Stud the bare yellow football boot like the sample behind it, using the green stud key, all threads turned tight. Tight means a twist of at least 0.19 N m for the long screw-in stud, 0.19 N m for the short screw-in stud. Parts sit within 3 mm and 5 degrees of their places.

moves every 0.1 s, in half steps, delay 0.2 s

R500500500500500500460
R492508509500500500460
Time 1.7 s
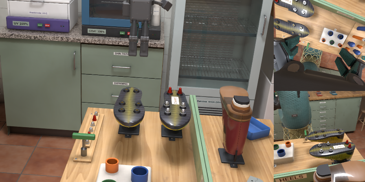C524 R504585520499600500496500400112e418522437

R479524520499500498460
R465542533499500498460
R452556546500500500460
R446564552500500500469e499494515
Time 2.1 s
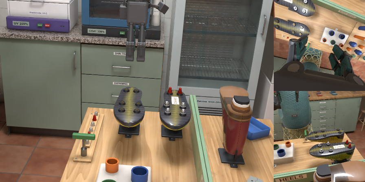C524 R501589523500600500496500400068e417521437

R445568555
R446568552
R444568553
R444568553e503498528
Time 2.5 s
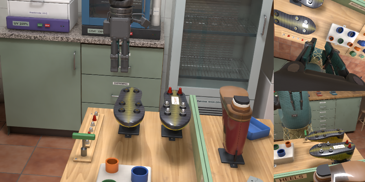C524 R489603534500600499495499400028e416519442

R445568550503500501500e508500531
R447574550e508498537
R451576548e511498545
R453582543e516504547
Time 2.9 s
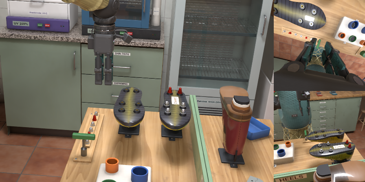C524 R477619545500600500495500400028e417518449

R462586536e520506548
R468592530e524510551
R473594526e528514552
R479596520e530518551
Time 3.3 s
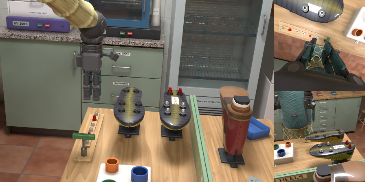C524 R468637554500600500495500400028e420519460

R486594513e531522549
R492584507e527522544
R495570504e525520536
R496554501e520516529
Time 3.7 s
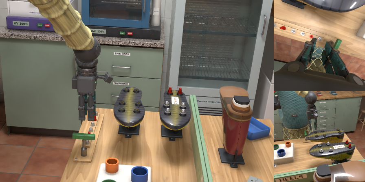C524 R464659557500600500495500400028e427523472

R500538500e513512521
R500524500e509508514
hold
hold
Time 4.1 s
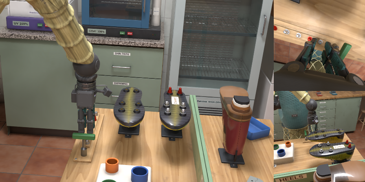C524 R464670558500600500495500400028e431526479

hold
R500500500500502500500
R502504499
R503516497
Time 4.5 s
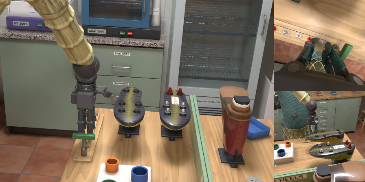C524 R464670558500600500495500400028e432527480

R503532497
R503540497
R501540497
R499532498
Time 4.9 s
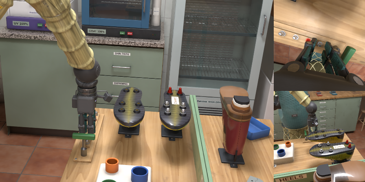C524 R464675557500600500494500400028e433528482

R499522498
R500510500
hold
R500500500500500500478
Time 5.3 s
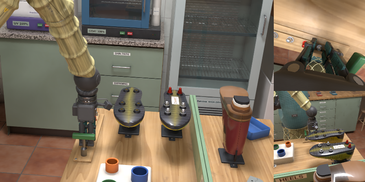C524 R464681557500600500494500400028e435531486

hold
hold
hold
hold
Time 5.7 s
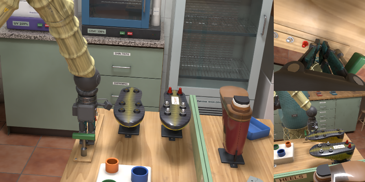C524 R464681557500600500494500400009e435531486

hold
R501488502e500498487
R501474502500498500500
R500456500500490500500
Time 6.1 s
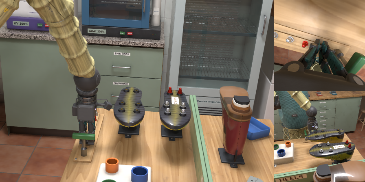C524 R464681557500600500494500400009e435531486

R499442498500476500500
R500430500500444500500e508500423
R502424499500412500500e526518403
R504422499500398500500e532528401
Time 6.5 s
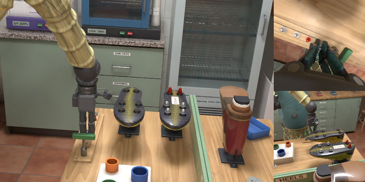C524 R464670557500600500509500400009e434528479

R502422499499394498500e533536409
R501422502499392498500e531540418
R504424501498394501500e531542430
R515428499498396501500e535546442
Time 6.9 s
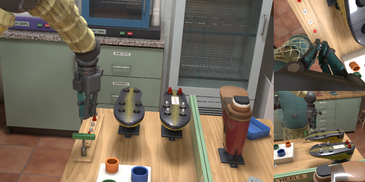C524 R464653557501600500576500435009e439533458

R527434499500398500500e537550452
R544452500500402500500e543558464
R559468501498402501500e547564478
R570484502497404499500e548566486
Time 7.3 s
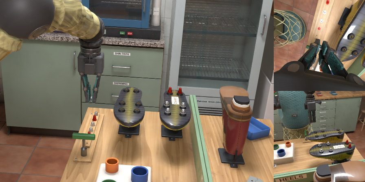C524 R469637557500600501600500507009e446543444

R572494501499404498500e547568490
R570500500500404500500e545568495
R570502500498406501500e542564499
R568504500499408498500e537560502
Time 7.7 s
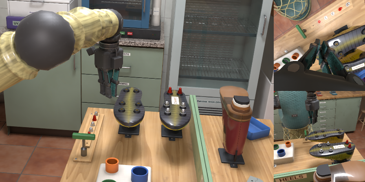C524 R484634557500600500569500572009e456557440

R568502500499408498500e531554504
R565504499499410498500e528552507
R557516500499412498500e528552507
R545530502499418498500e525552506
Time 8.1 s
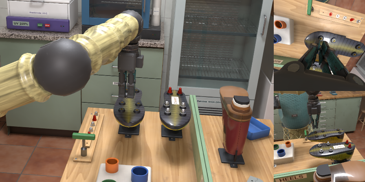C524 R499634556499600500506500600009e465571441

R524534502499442498500
R507532502499466498500
R500518500499484498500
hold
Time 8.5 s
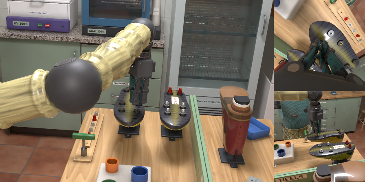C524 R507640556500600500455500590009e470581442

hold
hold
R498502501
R496506501
R494508502
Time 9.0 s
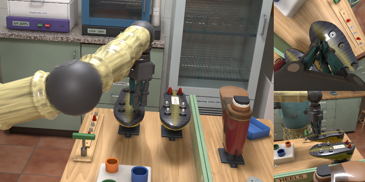C524 R507642556500600500452500587009e470582442

R496510501
R498510501
R501510502
R501510502
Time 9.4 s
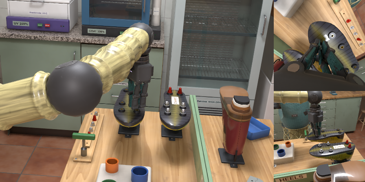C524 R506644557500600500452501588009e471583442

R500510500
R500510500e503510497
Re505514496
R500500500e498496501
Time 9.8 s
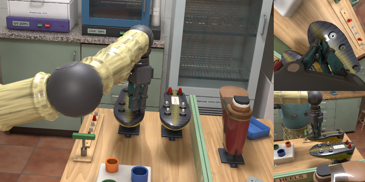C524 R506645557501600500452500588009e471583442

hold
hold
hold
hold
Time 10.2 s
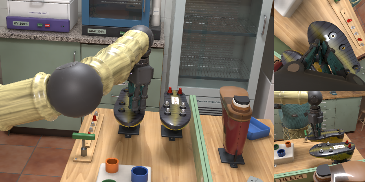C524 R506645557500600500452500588009e471583442

hold
R500500500501544502500
R500502500503588501500e489470506
R498502501500602500500e487466506
R498502501500604500500e486464509
R499502503500604500500
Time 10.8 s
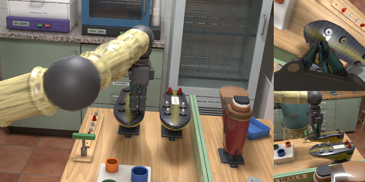C524 R506646557500600501492499600009e469580442

R499502503500604500500e485462511
R499500503500604500500
R498500501501606502500e482460515
R499500503500608500500
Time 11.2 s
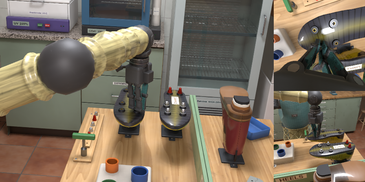C524 R506646557500600500566500575008e466572444

R499500503500608500500e477456520
R499500503500608500500
R499500503502608499500e474454523
R499500503502610499500
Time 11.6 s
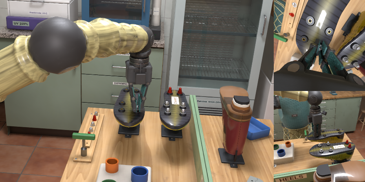C524 R506646557500600500600500503008e461562448

R499500503501612502500e470452531
R499500503501612502500
R499500503500612500500e463448540
R499500503500614500500
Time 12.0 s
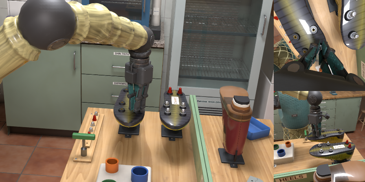C524 R506646557500600500568500427008e455551454

R497498503500614500500e458450550
R497498503500614500500
R497498503500612500500e454454558
R497498503500614500500
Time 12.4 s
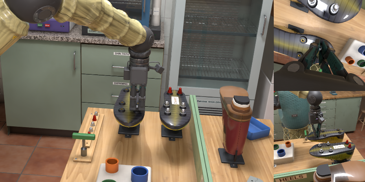C524 R506646556500600500488500401009e447540464

R497496503500614500500e451458567
R497496503500614500500
R497496503500614500500
R497496503500602500500e452476569
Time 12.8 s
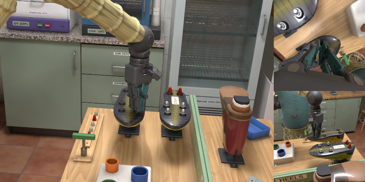C524 R507646556500600500416500445009e436531478

R497496503500562500500
hold
hold
R497496503500498500508
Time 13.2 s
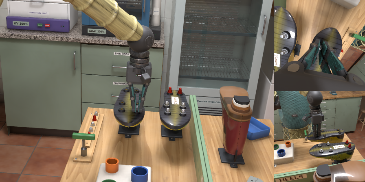C524 R507646556500600500400500503009e427526491

R499498503
R500500500500490500500
R502502499500450500500
R502502499500408500500e545522434
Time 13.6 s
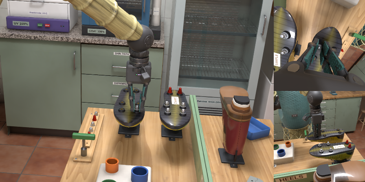C524 R506645557500600500400500502017e427525492

R501500497500390500500
R499500498500386500500e552536423
R499500503500386500500
R501500502500386500500e552546434
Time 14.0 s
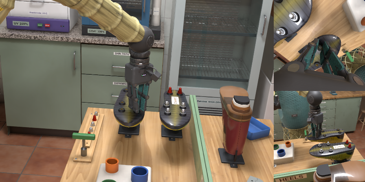C524 R507646556500600500421500438017e435529480

R500500500498386501500
R499500498500386500500e546550442
R500500500500386500500e545554445
R500500500499388498500e541554452
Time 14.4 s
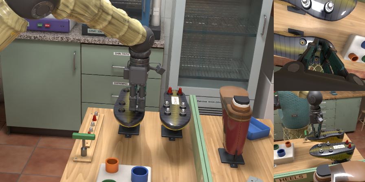C524 R507646557500600500497500400017e445539466

R501500502499388498500
R499500503500386500500e537552464
R498500501498388501500e535554467
R499502498498390501500
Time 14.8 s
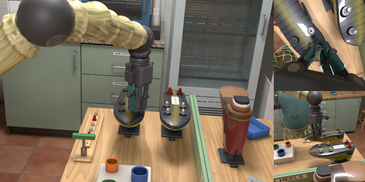C524 R507645557500600500574500433017e454550455

R500500500500392500500e527548474
R499498503500392500500e526550477
R500502500499392498500
R500502500499392498500e521544482
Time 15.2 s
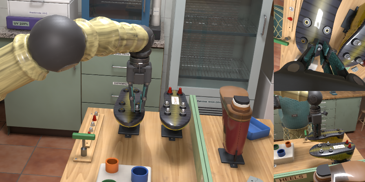C524 R506645557500600500599500511017e461561448

R498498501500392500500
R500502500498394501500e521544489
R501502502497396499500
R499500503500398500500e516540490
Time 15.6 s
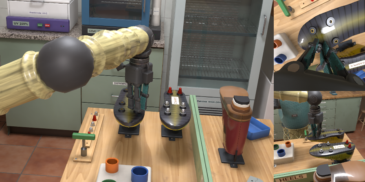C524 R506645556500600500559500581017e466571444

R498498501500396500500e515542489
R499500498500398500500e514538491
R500500500499406498490
R499500503499444498500e508520497
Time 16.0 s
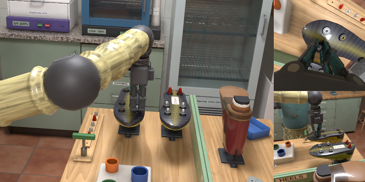C524 R506645557500600500484500599017e469580442

hold
hold
R500502500500510500500
R500502500501548502497
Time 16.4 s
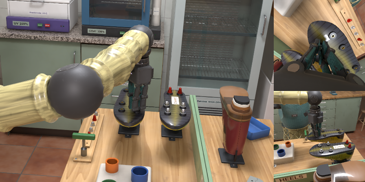C524 R506645557500600500451500587009e471584441

R500502500501586502500e490470508
R500502500500602500500e488468508
R500502500500604500500
R500502500500604500500e485462511
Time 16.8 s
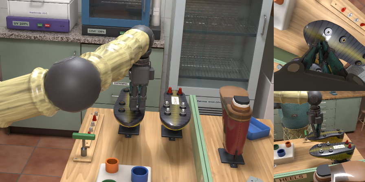C524 R506645557500600500494500600009e470581442

R500502500500604500500
R500502500500606500500e483460512
R501502502500606500500
R501502502501608502500e480458517
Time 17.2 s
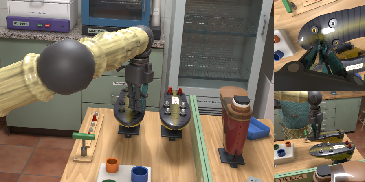C524 R506645557500600500567500574008e466572444

R501500502500608500500
R500500500500608500500e475456521
R500500500500608500500
R500500500500610500500e474452528
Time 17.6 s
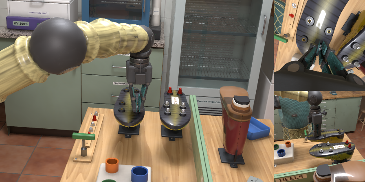C524 R506646557500600500600500501008e462562448

R501500502500612500500
R501500502500614500500e468450536
R501500502500614500500
R501500502500612500500e462448544
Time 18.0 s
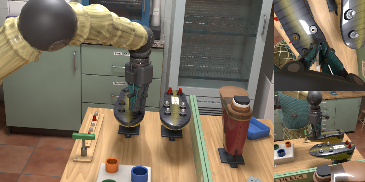C524 R506646556500600500567500425008e456552454

R501500502500612500500
R501500502500614500500e457450555
R501502502500614500500
R501502502500614500500e452456565
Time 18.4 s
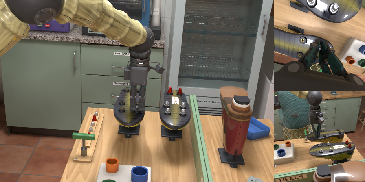C524 R506646556500600501486500401008e447541463

R500502500498614501500
R500502500498614501500e450464572
R500502500499614498500
R500502500499600498500e453476568
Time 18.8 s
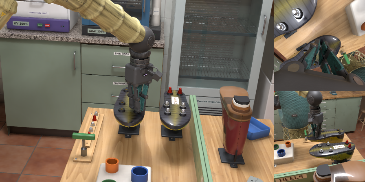C524 R507646556499600500415499447008e437531477

R501502502497556499500
R500500500498516501500
hold
hold
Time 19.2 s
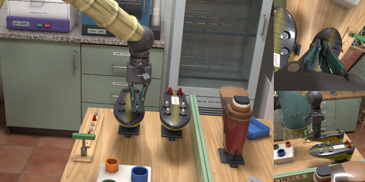C524 R507646556500600500400500502008e428526490

R500500500500500500508
R500498500500492500500
R500500500500450500500
R501502502500408500500e542522437
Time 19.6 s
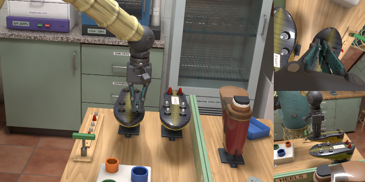C524 R507646556500600500400500502015e428526490

R502502499500390500500
R502500499500386500500e551536426
R498500501499386498500
R500502500500386500500e548544435
